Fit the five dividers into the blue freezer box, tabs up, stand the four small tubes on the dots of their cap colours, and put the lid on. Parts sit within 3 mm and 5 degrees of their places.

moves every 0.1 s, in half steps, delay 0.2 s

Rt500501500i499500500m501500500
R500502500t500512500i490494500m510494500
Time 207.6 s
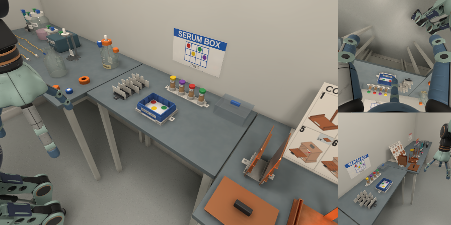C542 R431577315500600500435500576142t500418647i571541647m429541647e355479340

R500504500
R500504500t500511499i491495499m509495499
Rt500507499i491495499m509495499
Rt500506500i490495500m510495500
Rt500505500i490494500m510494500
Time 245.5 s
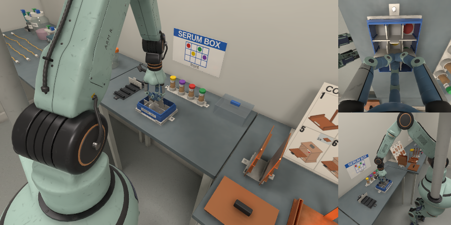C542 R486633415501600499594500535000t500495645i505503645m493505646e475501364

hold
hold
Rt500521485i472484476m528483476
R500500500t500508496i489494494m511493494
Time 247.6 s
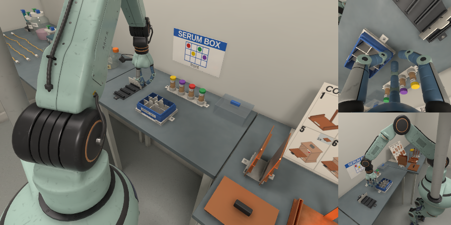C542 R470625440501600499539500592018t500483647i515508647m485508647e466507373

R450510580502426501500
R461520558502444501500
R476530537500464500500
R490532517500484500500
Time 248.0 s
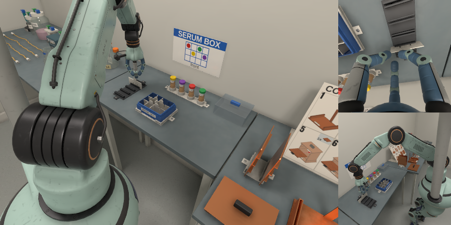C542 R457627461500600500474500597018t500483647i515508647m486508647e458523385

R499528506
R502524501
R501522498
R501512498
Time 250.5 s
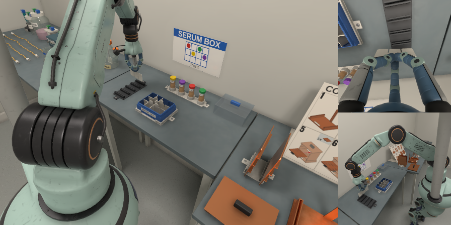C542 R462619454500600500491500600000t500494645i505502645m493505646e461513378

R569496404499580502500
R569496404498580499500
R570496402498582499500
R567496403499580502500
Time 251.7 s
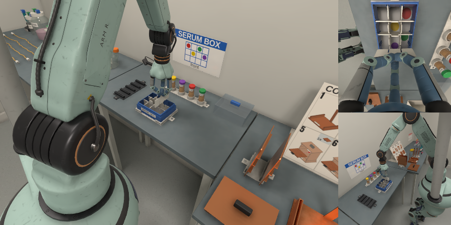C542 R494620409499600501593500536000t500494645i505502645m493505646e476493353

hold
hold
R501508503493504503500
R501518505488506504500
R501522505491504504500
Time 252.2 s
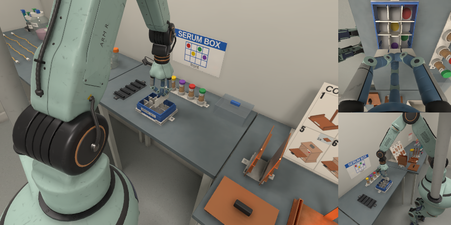C542 R493620409499600500593501536000t500494645i505502645m493505646e476494354

R501520503
R502514501
R502510501
R502508501
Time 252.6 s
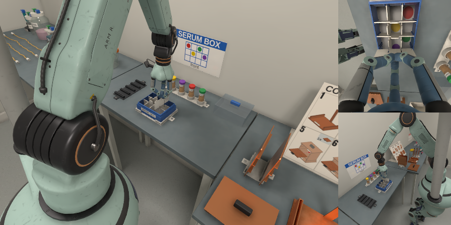C542 R494624410496600495594505534000t500494645i505502645m493505646e478497358

R502508501503500499500
R498514499508500495500
R494522494510500492500
R495528497
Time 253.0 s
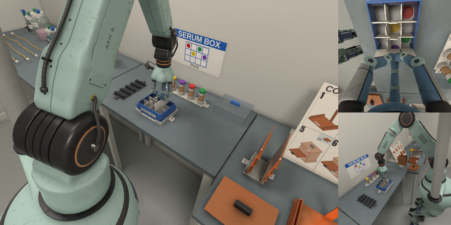C542 R494627410497600496594504534000t500494645i505502645m493505646e478498358

R498532499504500498500
R500528500
R498520499
R498510499
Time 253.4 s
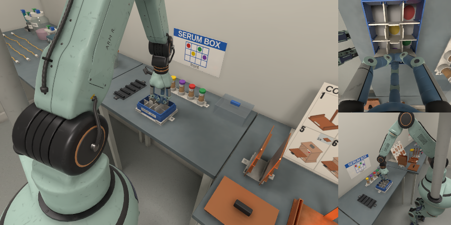C542 R493632410501600500594499534000t500494645i505502645m493505646e478499360

hold
hold
Rt500522485i473485476m528483476
R502500501t500508496i490494494m511494494
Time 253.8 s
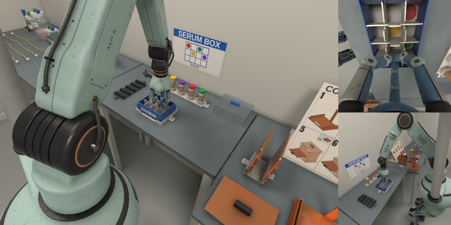C542 R493635410501600501594499534000t500494645i505502645m493505646e479500361

Rt500499500i501500500m499500500
Rt500497500i502502500m498501500
R499498502t500495499i504503499m496502499
Rt500493500i508506500m494503499
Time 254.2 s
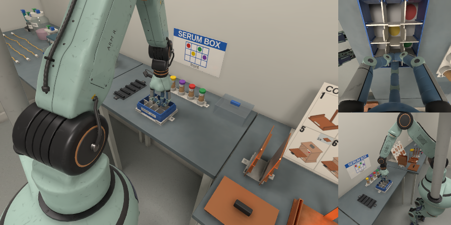C542 R493634410501600501594499534001t500492646i506502646m490506647e479500361

R500494500t500492501i509506501m494503499
R500486500t500491503i510507503m497502501
R500474500t500491503i509507503m499500501
R502466508500496500500t500492503
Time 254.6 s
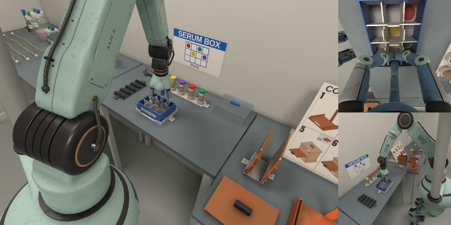C542 R493633410501600501594499534014t500486645i512507645m485509646e478499360

R512458538500484500500t500499500i500500501
R523454570500472500500t500502500i498498500
R532466598497460501500t500503499i497498500
R538482616497452501500
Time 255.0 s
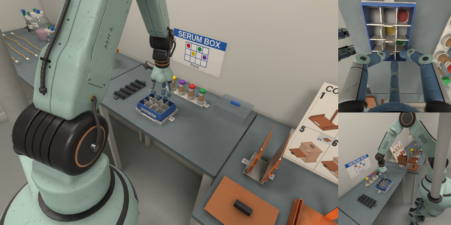C542 R496624418501600501590499544021t500481647i517510647m485508647e478498359

R540490624500450500500
R538490623502450501500
R536490615502454501500
R534496602501458498500
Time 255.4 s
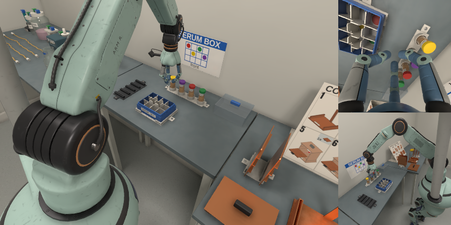C542 R504620444499600499567501574018t500483647i515509647m485508647e481513373

R523510570501472498500
R512518538503486499500
R505512515
R501504503503498499500
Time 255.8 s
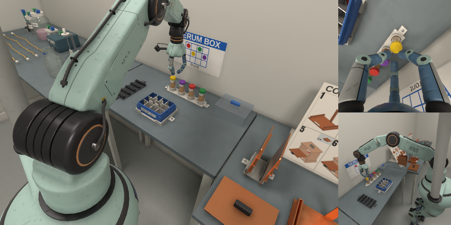C542 R509622459500600499550501587018t500483647i515509647m485508647e483528382

hold
hold
R497498501t500494500i505503500m495503500
R494498499t500488500i510506500m490506500
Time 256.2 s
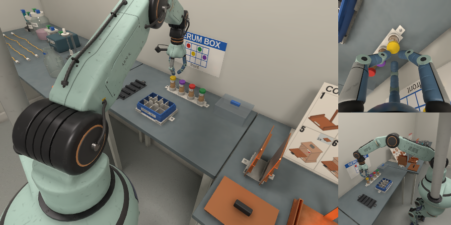C542 R510623460500600500548500588018t500483647i515509647m485508647e483530383

R490498497
R490498497
R492506498t500498500
R494516499
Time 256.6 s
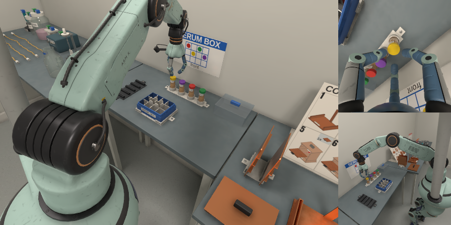C542 R508622460500600500548500588040t500472647i524514647m476513646e482528382

R497526498
R498530499
R500530500
R500524500
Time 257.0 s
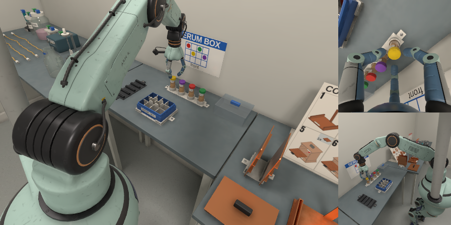C542 R507626459500600500548500588041t500471647i525515647m475514647e482529383

R500512500
hold
hold
R502502501t500505500i495497500m504498500
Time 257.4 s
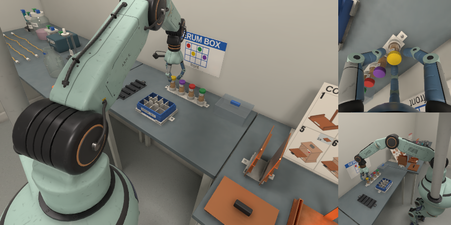C542 R507630459500600500548500588042t500471647i525515647m475514647e483532384

hold
R500502500t500505500i495497500m504498500
Rt500505500i495497500m504498500
Rt500505500i495497500m504498500
Rt500505500i495497500m504497500
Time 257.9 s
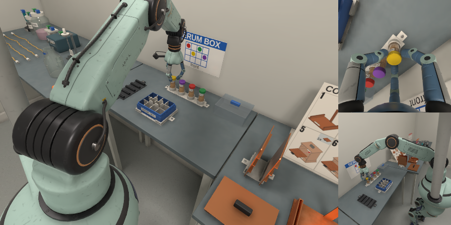C542 R507631459500600500548500588032t500476647i520512647m479512647e483532384

Rt500502499i496497498m503498499
R500498500t500506497i491495495m508495496
R500482500t500509495i487492492m513493493
R500458500t500510495
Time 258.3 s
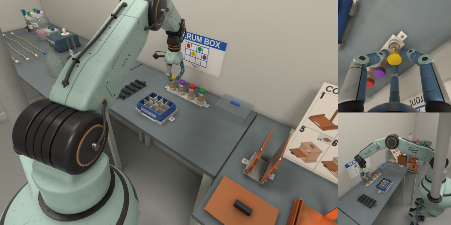C542 R507631459500600500548500588028t500478647i518511648m480511647e483532384

R499422497i488493494
R492398486
R470422445
R446466400
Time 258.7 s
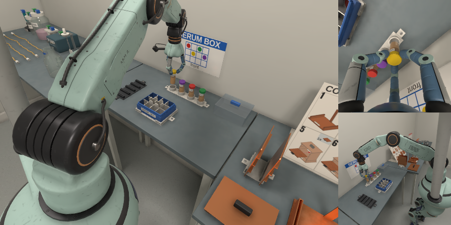C542 R506615458500600501548499588026t500479646i517510646m481511646e481523380

R434488377
R432496376499500502500
R436502380
R443506393
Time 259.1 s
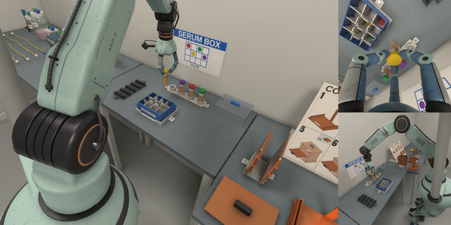C542 R493610434500600501548499588026t500479646i517510646m481511646e475500363

R460516427
R479524462
R492518486
hold
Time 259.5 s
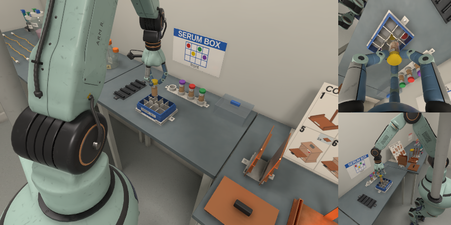C542 R485612418500600501548499588026t500479646i517510646m481511646e471492354

hold
R500500500
R500502500
R499508502
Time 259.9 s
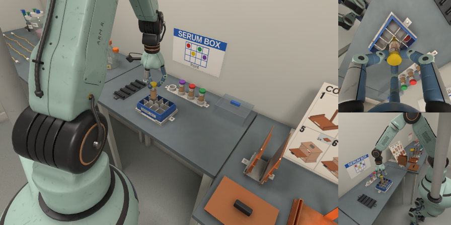C542 R484614417499600500548500588026t500479646i517510646m481511646e471492354

R499514502499500497500
R499520502
R497524501
R500530500
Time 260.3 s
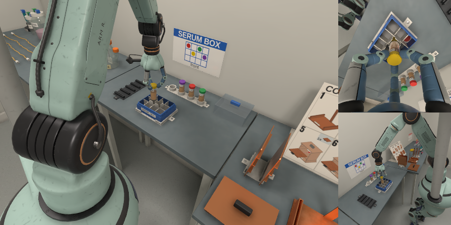C542 R484617418501600500548500588026t500479646i517510646m481511646e471493356

R500536500
R500540500
R500538500
R500532500
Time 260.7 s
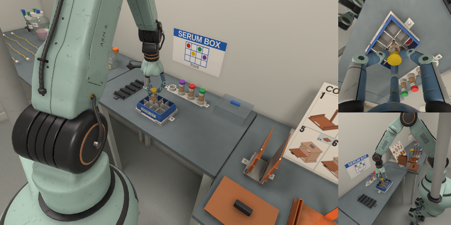C542 R484624418500600500548500588026t500479646i517510646m481511646e472497360

R500524500
hold
hold
hold
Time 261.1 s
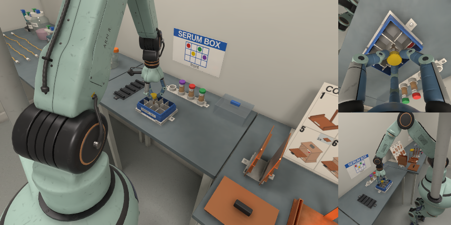C542 R484630418500600500548500588026t500479646i517510646m481511646e473499363

Rt500507498i491495496m509495496
Rt500502499i497498499m503498499
R500498500t500499500i501501500m499501500
Rt500497500i503502500m497502500
R500498500t500495500i504502500m496503500
R500494500t500494500i507504500m495503500
R500478500t500496500i505503500m497502500
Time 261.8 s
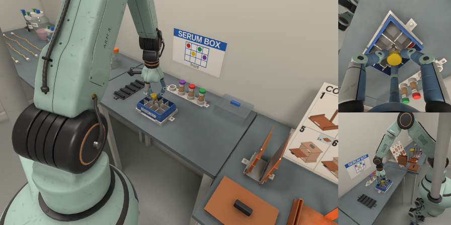C542 R484629418501600500548500588031t500477646i520511647m479512646e473499363

R500458500
R508428507
R521412520
R554444551
